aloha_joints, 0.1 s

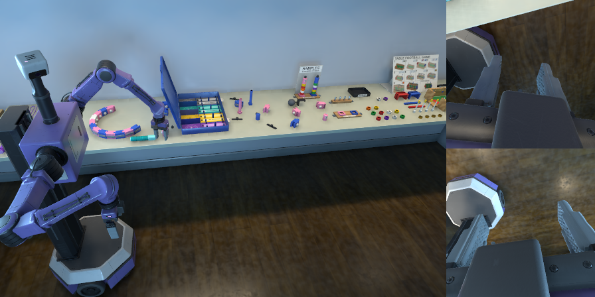R joints 103 102 96 117 43 139 142, 350 -482 250, 0 0 -100, 0 -100 0, 94. L joints 138 -3 -5 101 21 -43 68, 510 263 95, 0 0 -100, 92 -40 0, 49. Torso joints 688. Base. Camera 617 -1259 1234, 14 76 -63, 99 -16 3
[2.413, -0.058, -0.088, 1.769, 0.369, -0.759, 1.190, 0.53, 1.805, 1.789, 1.677, 2.037, 0.751, 2.426, 2.476, 1.00, 0.688, 0.000, 0.000, 0.000]

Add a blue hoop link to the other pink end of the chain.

[2.406, -0.059, -0.088, 1.760, 0.370, -0.763, 1.192, 0.53, 1.804, 1.782, 1.674, 2.031, 0.751, 2.423, 2.478, 1.00, 0.688, 0.003, 0.000, 0.000]
